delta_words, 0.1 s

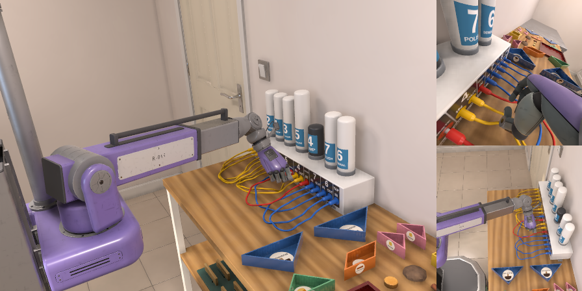R 155 700 1328, 20 95 23, 42 13 -90, 0, tips 18 33 104, 18 61 104, 6 36 87, -9 32 78, -18 32 70. Base. Camera 767, -4 38 92, 99 11 0

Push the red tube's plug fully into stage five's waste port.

R left 22 down 2 away 50 tipaway 0 open 1t500500500i500501500m500500500r500500500l500500501 B500500500
